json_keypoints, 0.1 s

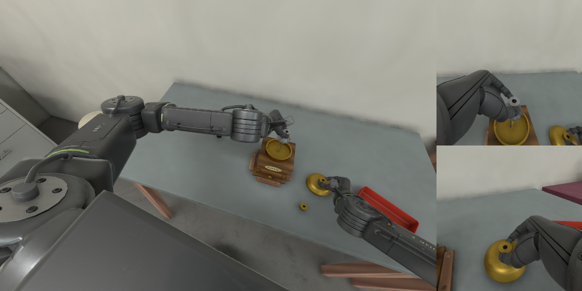R 519 -187 41, 39 51 -77, 79 -61 0, 9, tips 13 24 104, 13 54 105, 5 37 55, -8 34 50, -18 33 45. L 522 2 209, 23 -64 -74, -95 -32 -1, 8, tips 14 -25 104, 13 -52 105, 6 -38 53, -9 -36 47, -19 -35 43. Base. Camera 120 31 625, 53 25 -81, 43 -90 0
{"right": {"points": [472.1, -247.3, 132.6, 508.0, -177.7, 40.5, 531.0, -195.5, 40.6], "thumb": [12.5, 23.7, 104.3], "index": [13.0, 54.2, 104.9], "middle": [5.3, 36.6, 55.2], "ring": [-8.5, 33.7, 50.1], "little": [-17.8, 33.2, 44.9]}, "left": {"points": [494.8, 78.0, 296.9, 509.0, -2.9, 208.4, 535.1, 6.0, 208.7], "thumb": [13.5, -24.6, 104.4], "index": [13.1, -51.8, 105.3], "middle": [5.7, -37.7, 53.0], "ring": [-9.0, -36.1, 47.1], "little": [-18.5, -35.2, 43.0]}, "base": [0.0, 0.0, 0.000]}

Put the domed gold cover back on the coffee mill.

{"right": {"points": [472.1, -247.0, 138.0, 511.6, -180.2, 45.9, 527.4, -192.4, 46.0], "thumb": [13.6, 35.2, 101.3], "index": [14.5, 43.3, 101.6], "middle": [5.3, 36.6, 53.5], "ring": [-8.5, 34.8, 48.3], "little": [-17.7, 34.2, 43.1]}, "left": {"points": [494.5, 77.9, 290.4, 512.4, -1.7, 201.8, 531.3, 4.7, 202.1], "thumb": [14.7, -36.4, 101.2], "index": [14.8, -40.6, 101.4], "middle": [5.7, -37.7, 52.9], "ring": [-9.1, -36.4, 47.0], "little": [-18.2, -35.2, 43.0]}}
